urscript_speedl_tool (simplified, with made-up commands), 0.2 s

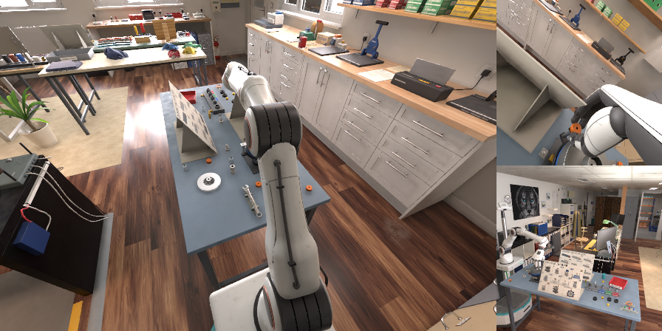R 66 521 798, 2 100 -1, 88 -1 47, 17, tips 21 46 176, 34 84 178, 9 84 178, -14 58 83, -30 58 76. Base. Head -22 45. Camera 689, 0 71 71, 100 0 0

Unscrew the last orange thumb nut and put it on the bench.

speedl(in_tool([0.000, 0.000, -0.006, 0.02, 0.02, -0.98]), a=5)
rq_move(251)
set_thumb([0.000, 0.000, 0.000])
set_index([0.000, 0.000, 0.000])
set_middle([-0.003, -0.005, -0.005])
set_ring([-0.001, 0.002, -0.006])
set_little([-0.003, 0.002, -0.010])
set_base([0.000, 0.000, 0.00])
set_head([0.00, 0.00])
